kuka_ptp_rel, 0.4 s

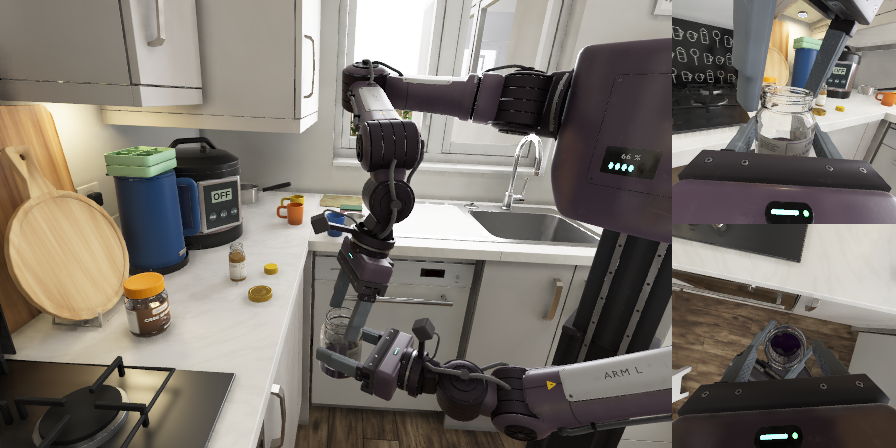R joints 99 63 -114 119 -72 -20 -8, 445 -298 138, 24 -13 -96, -48 -88 0, 81. L joints 47 -8 -116 50 38 11 -112, 449 -310 83, 32 -95 0, -95 -32 0, 71. Torso joints 890. Camera 801 42 477, -65 -68 -34, -73 68 4

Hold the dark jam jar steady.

R: PTP_REL {A1 1.45, A2 0.97, A3 1.06, A4 1.73, A5 -2.24, A6 1.16, A7 0.98}
R: GRIP(84.6)
L: PTP_REL {A1 0.01, A2 0.02, A3 -0.03, A4 0.08, A5 0.02, A6 -0.05, A7 -0.03}
L: GRIP(61.1)
